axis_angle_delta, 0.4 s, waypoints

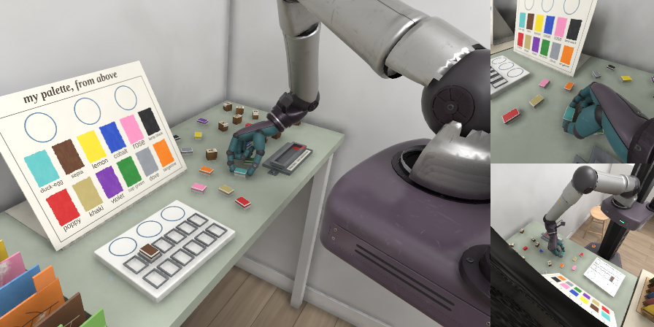R 509 -59 16, -28 49 -83, 87 50 0, 17, tips 15 24 124, 15 69 125, 6 43 74, -10 40 66, -21 39 59. Base. Camera -51 503 496, 60 -62 -50, -69 -72 6

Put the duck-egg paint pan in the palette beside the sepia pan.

position: -0.1 0.4 2.3; rotation: -0.05 0.06 -1.00 0.5; gripper: 0.0; thumb: 0.1 1.1 -0.3; index: 0.1 -1.1 -0.3; middle: 0.0 0.1 -0.2; ring: 0.0 0.0 -0.2; little: 0.0 0.1 -0.1
base: 0.0 0.0 0.0
